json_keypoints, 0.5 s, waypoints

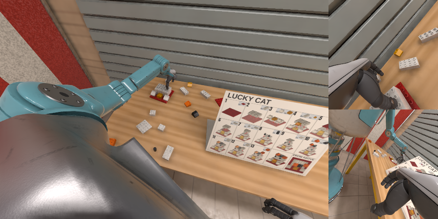R 341 -231 79, 3 17 -98, 17 97 18, 60, tips 15 10 125, 21 84 126, 4 85 125. L 599 469 60, -2 -2 -100, -95 -31 2, 49, tips 15 -2 124, 15 -89 125, 7 -43 74. Base. Head 45 52. Camera 121 50 588, 44 44 -79, 71 -71 0
{"right": {"points": [337.1, -252.0, 197.6, 334.5, -269.9, 72.5, 348.0, -192.7, 86.5], "thumb": [15.1, 9.5, 124.6], "index": [21.2, 83.7, 125.6], "middle": [4.1, 84.7, 125.4]}, "left": {"points": [601.2, 470.6, 180.3, 565.9, 457.9, 61.2, 631.6, 479.5, 59.6], "thumb": [15.2, -2.1, 123.6], "index": [14.7, -89.3, 125.1], "middle": [6.6, -43.3, 73.9]}, "base": [0.0, 0.0, 0.000], "head": [0.786, 0.908]}

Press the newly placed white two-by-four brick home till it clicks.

{"right": {"points": [339.3, -250.2, 197.9, 336.4, -268.3, 72.8, 349.9, -191.1, 86.6], "thumb": [14.7, 9.4, 124.6], "index": [21.1, 83.8, 125.7], "middle": [4.1, 84.8, 125.4]}, "left": {"points": [596.4, 467.9, 172.7, 571.4, 460.1, 52.7, 621.0, 476.4, 52.7], "thumb": [14.3, -9.6, 124.6], "index": [14.8, -89.2, 125.1], "middle": [6.6, -43.3, 74.0]}, "base": [-0.1, 0.2, 0.000]}
